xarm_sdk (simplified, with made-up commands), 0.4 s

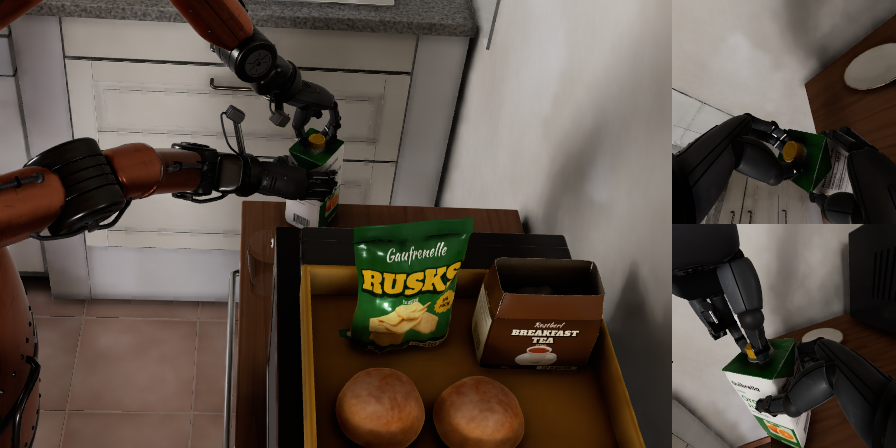R 574 359 1009, 47 78 -42, 85 -52 -2, 59, tips 13 5 105, 19 76 105, 4 77 105, -10 77 102. L 579 370 1059, 6 2 -100, -90 -43 -7, 20, tips 13 -23 104, 21 -57 106, 5 -54 104, -8 -36 47. Camera 463 -847 2019, 10 73 -68, 99 -5 9
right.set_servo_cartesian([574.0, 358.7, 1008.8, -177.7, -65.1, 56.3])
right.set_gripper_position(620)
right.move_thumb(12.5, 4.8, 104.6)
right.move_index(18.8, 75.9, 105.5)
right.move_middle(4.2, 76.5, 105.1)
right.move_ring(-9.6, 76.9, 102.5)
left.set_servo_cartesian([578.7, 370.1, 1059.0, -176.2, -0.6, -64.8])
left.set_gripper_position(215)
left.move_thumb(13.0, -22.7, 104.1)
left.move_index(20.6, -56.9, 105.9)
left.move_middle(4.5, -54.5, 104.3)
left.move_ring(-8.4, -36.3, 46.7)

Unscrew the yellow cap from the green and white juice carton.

right.set_servo_cartesian([571.8, 358.6, 1003.9, -176.8, -64.4, 55.8])
right.set_gripper_position(462)
right.move_thumb(12.7, 48.9, 91.7)
right.move_index(17.2, 48.5, 102.4)
right.move_middle(3.1, 62.1, 103.0)
right.move_ring(-9.4, 70.2, 102.4)
left.set_servo_cartesian([579.8, 367.9, 1057.6, -176.0, -0.5, -64.8])
left.set_gripper_position(356)
left.move_thumb(12.6, -15.3, 104.0)
left.move_index(19.6, -64.3, 104.9)
left.move_middle(4.5, -61.9, 104.4)
left.move_ring(-8.4, -35.3, 50.7)
